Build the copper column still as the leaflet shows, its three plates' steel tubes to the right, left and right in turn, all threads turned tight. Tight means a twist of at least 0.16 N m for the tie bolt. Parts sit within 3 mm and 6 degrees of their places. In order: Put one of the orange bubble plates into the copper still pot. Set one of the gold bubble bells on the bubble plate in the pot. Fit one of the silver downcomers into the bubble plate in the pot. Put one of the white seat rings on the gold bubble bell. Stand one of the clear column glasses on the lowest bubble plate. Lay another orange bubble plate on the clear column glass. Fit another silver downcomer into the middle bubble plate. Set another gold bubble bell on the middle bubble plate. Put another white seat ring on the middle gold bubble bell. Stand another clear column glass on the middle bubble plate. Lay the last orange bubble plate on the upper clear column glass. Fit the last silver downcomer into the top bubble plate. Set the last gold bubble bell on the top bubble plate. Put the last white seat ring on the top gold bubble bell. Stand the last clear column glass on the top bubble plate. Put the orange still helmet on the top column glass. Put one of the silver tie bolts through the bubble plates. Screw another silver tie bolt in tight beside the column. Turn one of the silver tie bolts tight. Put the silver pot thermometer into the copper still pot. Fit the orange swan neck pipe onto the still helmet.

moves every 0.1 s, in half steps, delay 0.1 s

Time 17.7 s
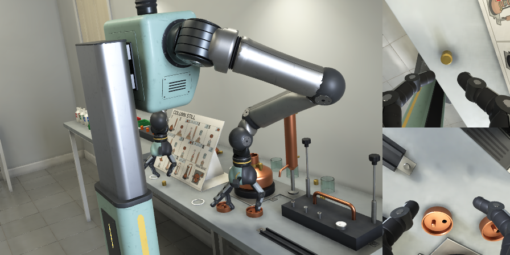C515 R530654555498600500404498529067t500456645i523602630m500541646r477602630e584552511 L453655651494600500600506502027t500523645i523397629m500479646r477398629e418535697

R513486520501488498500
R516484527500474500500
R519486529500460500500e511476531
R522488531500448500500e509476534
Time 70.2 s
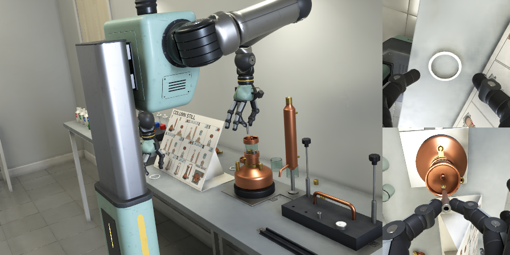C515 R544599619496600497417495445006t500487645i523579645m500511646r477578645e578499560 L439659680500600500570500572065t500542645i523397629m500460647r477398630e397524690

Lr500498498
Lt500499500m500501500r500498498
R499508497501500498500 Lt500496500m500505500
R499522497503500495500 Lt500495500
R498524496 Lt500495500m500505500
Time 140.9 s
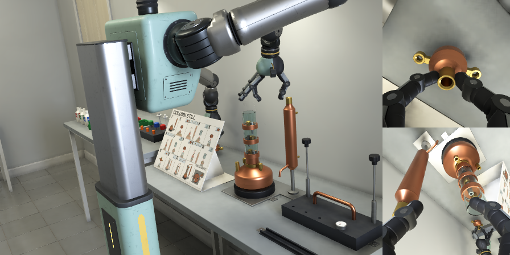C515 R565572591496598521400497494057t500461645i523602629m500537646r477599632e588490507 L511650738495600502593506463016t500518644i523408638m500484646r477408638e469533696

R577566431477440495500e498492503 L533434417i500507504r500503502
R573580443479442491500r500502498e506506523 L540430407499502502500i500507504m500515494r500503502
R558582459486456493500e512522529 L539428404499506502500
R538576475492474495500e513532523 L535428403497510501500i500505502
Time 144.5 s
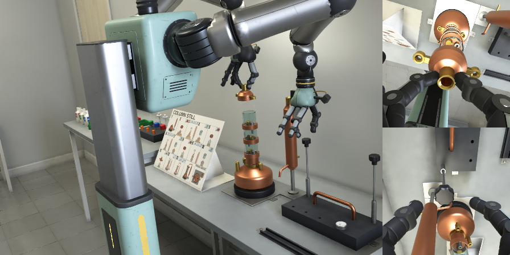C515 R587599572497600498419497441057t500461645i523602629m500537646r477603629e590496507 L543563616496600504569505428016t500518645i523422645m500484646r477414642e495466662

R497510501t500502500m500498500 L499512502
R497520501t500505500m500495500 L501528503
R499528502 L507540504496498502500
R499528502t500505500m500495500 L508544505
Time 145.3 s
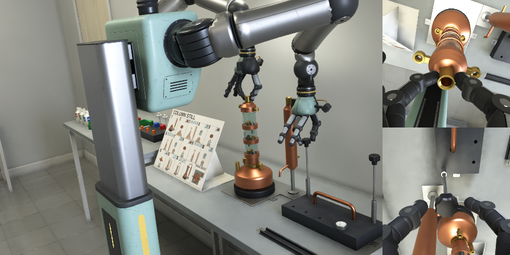C515 R588607572497600498419497441044t500468645i523602629m500530647r477603629e591500508 L545575616494600502570506429016t500518645i523422645m500484646r477414642e500474663

Rt500505499i500499501m500494499r500499501
Rt500501500i500501499m500502500r500501499 L496500502
Rt500499500
hold
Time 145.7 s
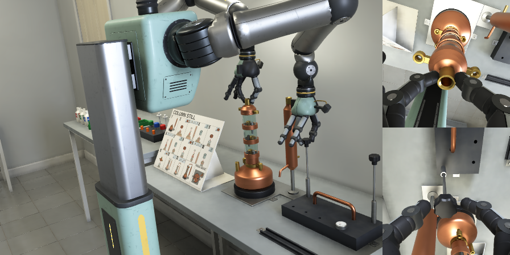C515 R588607572497600498419497441036t500472645i523602630m500525646r477601631e591500508 L545577616494600502570506429016t500518645i523422645m500484646r477414642e501475663

L497496501
hold
L497498501t500493497i500501500m500511496
Lt500497499i500501500m500504499
Lt500501500i500499500m500499500
Li500499500
L496496499t500501500
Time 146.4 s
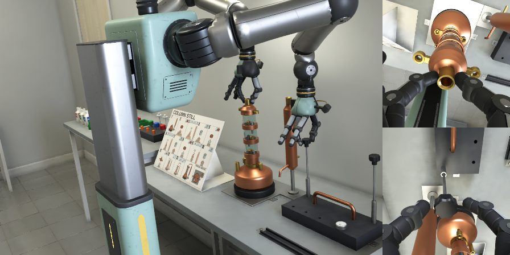C515 R588607572497600498419497441040t500470645i523603629m500528646r477601631e591500508 L545577616494600502570506429019t500519645i523421645m500483647r477414642e501475663

L496482499t500501500m500499500
L496466502t500503500m500497500
L493460507t500504500m500496500
L485462516i500492496m500496500r500495496
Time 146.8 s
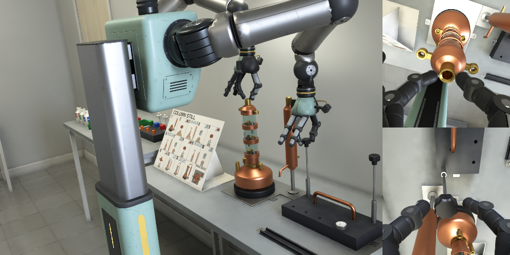C515 R588607572497600498419497441040t500470645i523603629m500528646r477601631e591500508 L545572617494600502570506429023t500521645i523421645m500481646r477414642e499473663

L471466536498498499500i500485491r500491494
L458470561i500484490r500487491e440482544
L443476587498494499500t500501500i500485490m500499500r500490492e421486558
L435482603499490497500i500489492e405498569
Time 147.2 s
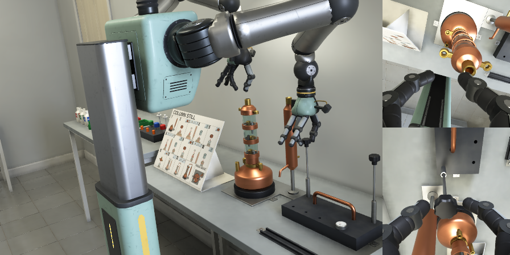C515 R588607572497600498419497441040t500470645i523603629m500528646r477601631e591500509 L539566626495600501571504430028t500524645i523407636m500478647r477404635e490469669

L432492611499490497500r500496497e400510568
L434500612499490497500i500497497r500497498e397518562
L436510611501490496500e399526556
L436516611501490496500r500496496e398534550
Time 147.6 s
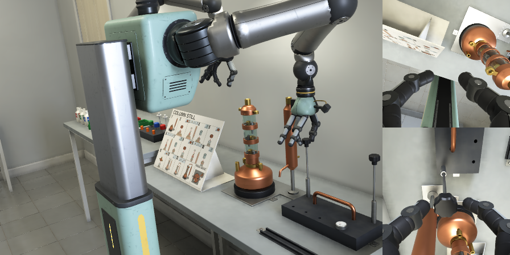C515 R587607572497600498419497441040t500470645i523603629m500528646r477601631e591500508 L525565651498600500576502435029t500524645i523399630m500477647r477402633e467470684

R498500499 L436516611499492497500r500496496e402538541
L440514606501494498500e408536531
L447512592501496498500
L454508577
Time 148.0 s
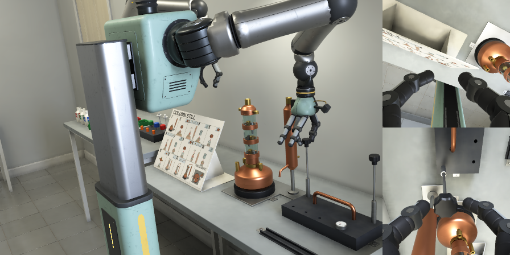C515 R587607573497600498419497441040t500470645i523603629m500528646r477601631e591500509 L511568675500600499580499440029t500524645i523398629m500477647r477398629e445478694

L468504553
L478502533
L490500515
hold
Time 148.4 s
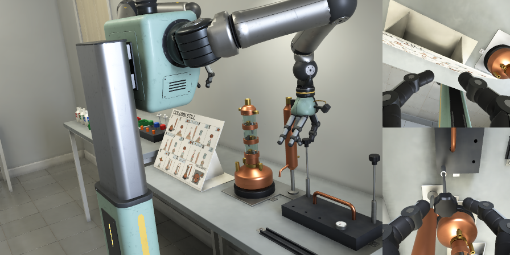C515 R587607573497600498419497441040t500470645i523603629m500528646r477601631e591500509 L505570686500600499580499440029t500524645i523398629m500477647r477398629e434484696

L499498497
hold
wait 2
L499498497
L501498496
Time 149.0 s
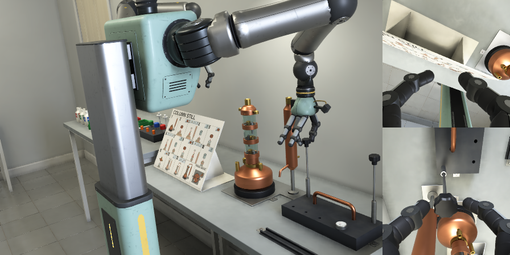C515 R587607573497600498419497441040t500470645i523603629m500528646r477601631e591500509 L505570686500600499580500440029t500524645i523398629m500477647r477398629e434484696

hold
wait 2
Rt500503500m500498500
Rt500505500m500496500
hold
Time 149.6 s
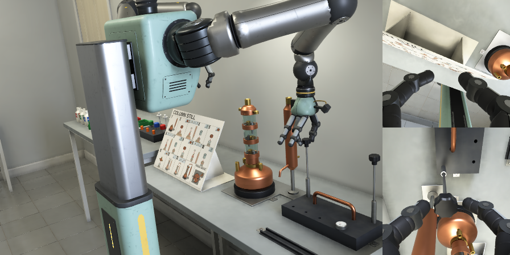C515 R587607573497600498419497441038t500471645i523603629m500527646r477601631e591500509 L505570685500600499580500440029t500524645i523398629m500477647r477398629e434484696

R498498499500502500500t500504500m500496500
Rt500504500m500496500
R499498497500500500500t500504500
Rt500504500m500496500
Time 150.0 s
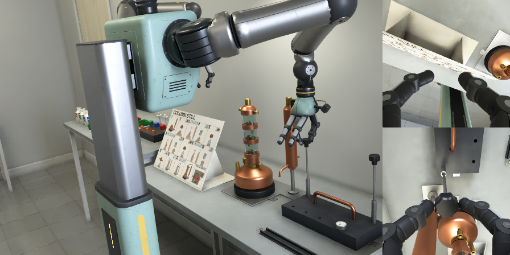C515 R587607573497600498419496442028t500477645i523603629m500523646r477601631e591500509 L505570685500600499580500440029t500524645i523398629m500477647r477398629e434484696

Rt500501500m500499500
Rt500504499i500498502m500492498r500500499
Rt500509497i500494505m500485495r500497502
Rt500512496m500481493r500494505
Ri500494505m500483494r500494504
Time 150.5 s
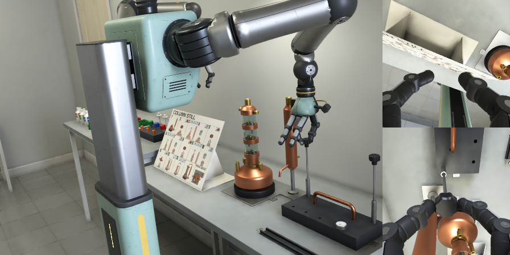C515 R588607572497600498419496442025t500478645i523599632m500520646r477596634e591500509 L505570685500600499580500440029t500524645i523398629m500477647r477398629e434484696

Rt500513496i500494505m500482494r500496503
R499500497i500493505r500497502
Ri500493505
Ri500493504r500499500
